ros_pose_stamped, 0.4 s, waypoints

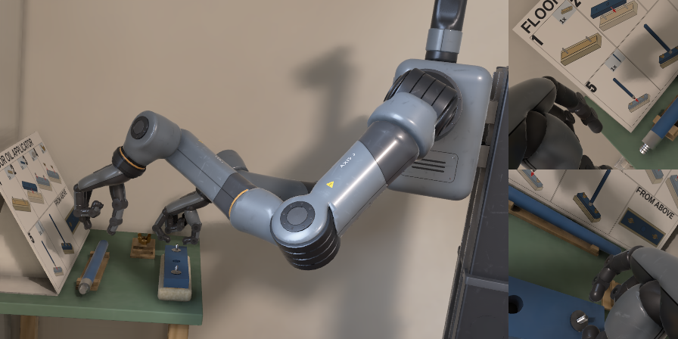R 573 -24 66, 0 -1 -100, 100 6 0, 15, tips 17 25 107, 26 67 109, 6 45 64, -13 42 57. L 634 247 169, -1 -1 -100, -100 -7 1, 22, tips 17 -20 123, 26 -73 124, 6 -44 75, -13 -40 67. Base. Camera 93 1247 527, 23 -95 -19, -96 -26 11
right_pose: {position: {x: 0.5732, y: -0.0243, z: 0.0664}, orientation: {x: 0.686, y: 0.728, z: -0.003, w: 0.002}}
right_gripper: {position: 0.0145}
right_thumb: {thumb_x: 0.0175, thumb_y: 0.0251, thumb_z: 0.1073}
right_index: {index_x: 0.0258, index_y: 0.0673, index_z: 0.1085}
right_middle: {middle_x: 0.0056, middle_y: 0.0450, middle_z: 0.0642}
right_ring: {ring_x: -0.0135, ring_y: 0.0423, ring_z: 0.0569}
left_pose: {position: {x: 0.6339, y: 0.2467, z: 0.1689}, orientation: {x: 0.732, y: -0.682, z: 0.001, w: 0.007}}
left_gripper: {position: 0.0216}
left_thumb: {thumb_x: 0.0169, thumb_y: -0.0203, thumb_z: 0.1231}
left_index: {index_x: 0.0259, index_y: -0.0729, index_z: 0.1244}
left_middle: {middle_x: 0.0056, middle_y: -0.0440, middle_z: 0.0752}
left_ring: {ring_x: -0.0131, ring_y: -0.0402, ring_z: 0.0673}
base: {forward: 0.0000, left: 0.0000, turn_left: 0.000}

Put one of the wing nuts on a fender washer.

right_pose: {position: {x: 0.6254, y: -0.0744, z: 0.1029}, orientation: {x: 0.752, y: 0.659, z: -0.002, w: -0.003}}
right_gripper: {position: 0.0138}
right_thumb: {thumb_x: 0.0175, thumb_y: 0.0248, thumb_z: 0.1073}
right_index: {index_x: 0.0255, index_y: 0.0677, index_z: 0.1085}
right_middle: {middle_x: 0.0056, middle_y: 0.0442, middle_z: 0.0738}
right_ring: {ring_x: -0.0134, ring_y: 0.0406, ring_z: 0.0650}
left_gripper: {position: 0.0219}
left_thumb: {thumb_x: 0.0170, thumb_y: -0.0200, thumb_z: 0.1232}
left_index: {index_x: 0.0255, index_y: -0.0730, index_z: 0.1244}
left_middle: {middle_x: 0.0056, middle_y: -0.0440, middle_z: 0.0754}
left_ring: {ring_x: -0.0130, ring_y: -0.0400, ring_z: 0.0668}
